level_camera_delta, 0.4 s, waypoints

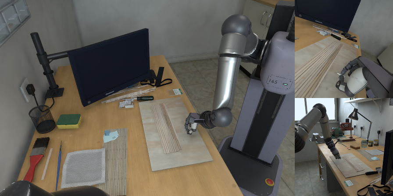R 136 620 610, -43 90 -1, -3 -1 100, 0, tips 14 27 90, 16 43 92, 5 37 56, -8 35 49. Camera 648, -2 59 80, 100 4 0

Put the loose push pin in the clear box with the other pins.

R422470560498498496499t501503499i501497498m500500500r500499501
